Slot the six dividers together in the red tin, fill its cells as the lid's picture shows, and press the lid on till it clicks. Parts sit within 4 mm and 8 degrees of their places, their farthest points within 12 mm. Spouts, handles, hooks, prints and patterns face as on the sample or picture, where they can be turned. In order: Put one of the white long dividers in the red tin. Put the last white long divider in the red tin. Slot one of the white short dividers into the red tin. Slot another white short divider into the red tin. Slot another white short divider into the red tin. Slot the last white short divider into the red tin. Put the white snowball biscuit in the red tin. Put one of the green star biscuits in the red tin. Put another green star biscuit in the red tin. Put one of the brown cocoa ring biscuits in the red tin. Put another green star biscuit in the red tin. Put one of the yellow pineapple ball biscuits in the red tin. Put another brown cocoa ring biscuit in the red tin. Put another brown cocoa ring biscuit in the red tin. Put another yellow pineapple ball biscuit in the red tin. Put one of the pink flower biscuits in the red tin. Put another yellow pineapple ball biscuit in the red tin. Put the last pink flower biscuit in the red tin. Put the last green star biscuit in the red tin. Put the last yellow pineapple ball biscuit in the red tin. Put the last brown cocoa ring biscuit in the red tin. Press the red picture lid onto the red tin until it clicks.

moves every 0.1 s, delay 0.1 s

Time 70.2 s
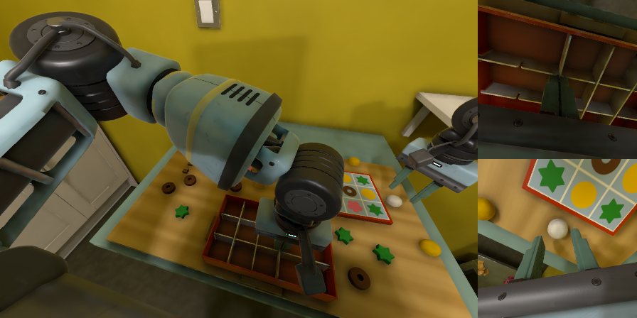C544 R603590311500600499451501587037e629535239 L522596282500600500404500527001e453518309 E515544

L500503500
L500501500500500500510
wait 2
L500499500
L500497500
L500490500
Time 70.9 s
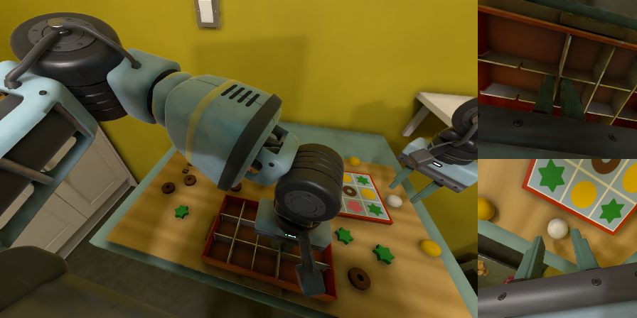C544 R603590311500600499451501587037e629535239 L522596282500600500404500527011e453518309 E515544

L498482503500501500500
L492480514500506500500
L484484526500512500500
L479492535500516500500e470501504
L477497539500517501500
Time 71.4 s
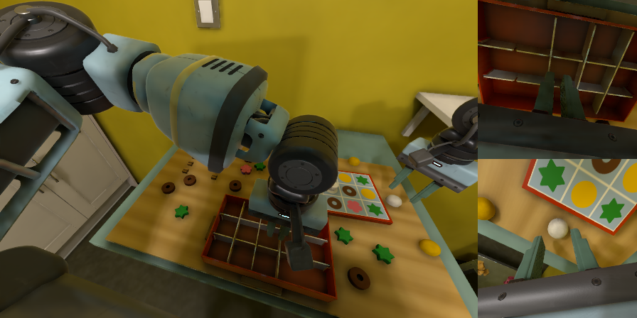C544 R603590311500600499451501587037e629535239 L519589286500600500406500533011e446516309 E515544

L477499539500517501500
L477500539500518500500
L477500540500518500500
L476500539500518500500
L476500538500518500500e477506499
